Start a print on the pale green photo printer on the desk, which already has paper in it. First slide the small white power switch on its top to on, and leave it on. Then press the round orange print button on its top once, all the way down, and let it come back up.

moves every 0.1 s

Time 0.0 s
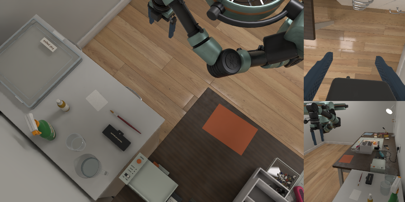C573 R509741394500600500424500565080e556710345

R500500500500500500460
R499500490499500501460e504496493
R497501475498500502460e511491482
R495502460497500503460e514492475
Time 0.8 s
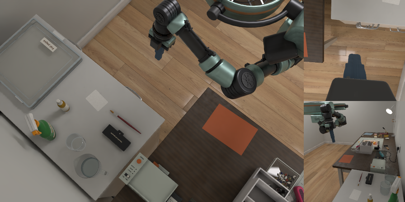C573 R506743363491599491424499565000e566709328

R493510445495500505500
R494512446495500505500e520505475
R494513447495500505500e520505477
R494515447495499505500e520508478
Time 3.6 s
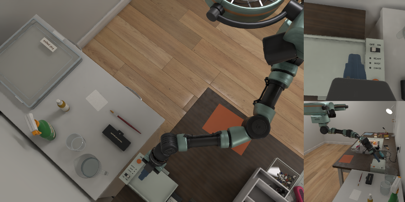C573 R487807263458581458425495566000e589750303

R479514492
R479513494
R482510498
R486506502
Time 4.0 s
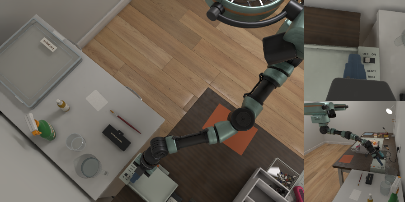C573 R479813261458581458425496566000e578752311

R490502504
R492500505
R494500505
R494499505
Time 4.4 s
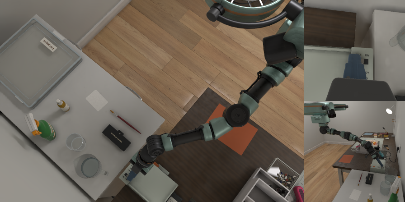C573 R476813263458580458425496566000e574752314

R495499504
hold
hold
hold
R502495501501500500500
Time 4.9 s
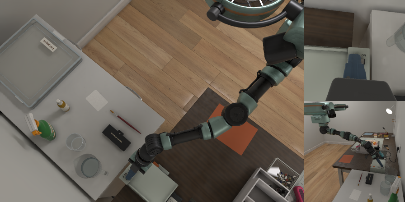C573 R475813264458580458425496566000e573752315

R503490503502500499500
R507488509503500498500
R511489517503500497500e514491487
R514492523504500496500
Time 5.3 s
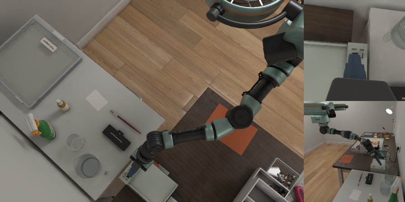C573 R478808268460583461425495566000e576749311

R515495526505500496500
R514500524505500496500
R511505519504500497500
R507508513
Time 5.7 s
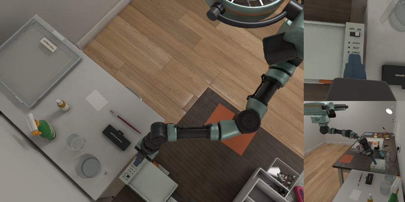C573 R484807278464587466425495566000e581749308

R504509506501500499500
R502508503
R500507501
R500507500
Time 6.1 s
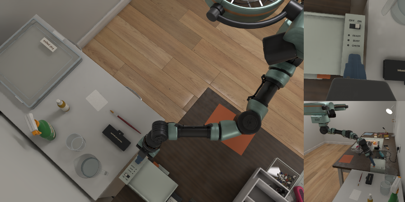C573 R485811280465588467425495566000e582751307

R500507500
R500507500
R499507500
hold
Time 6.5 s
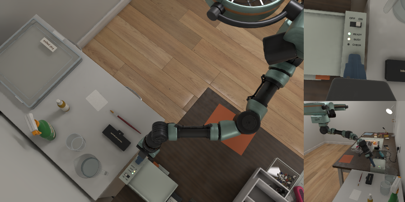C573 R485813280465588467425495566000e582752308

hold
R500496500e499493498
R500487500501500499524
R503476503
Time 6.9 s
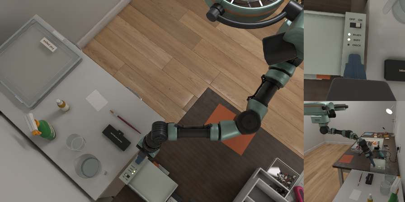C573 R485811280466588467425495566003e582750307

R505467506500500500540
R508461507500500501540
R509458507500500500540
R508460507500500500534e508479494
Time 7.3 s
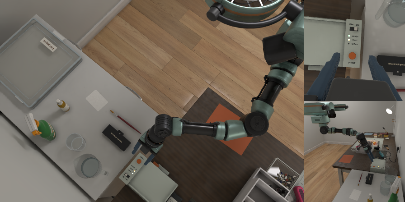C573 R488795283465588467425495566061e586743304

R507465507e505479496
R506474505
R503482503
R502492502
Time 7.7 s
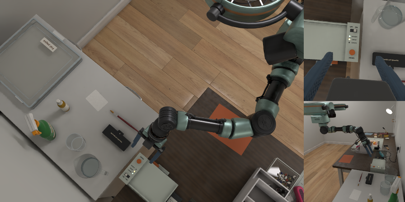C573 R491783285465588467425495566080e587736303

hold
hold
hold
hold
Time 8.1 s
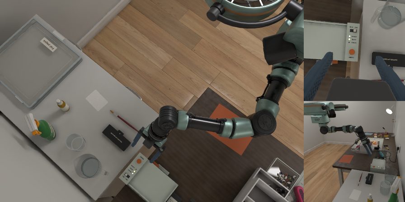C573 R491782285465588467425494566080e588736303

hold
hold
hold
hold
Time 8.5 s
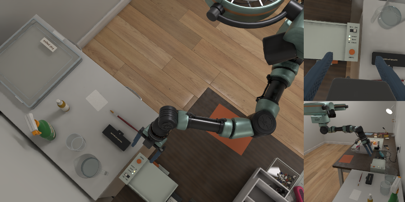C573 R491782285465588467425494566080e588736303

done
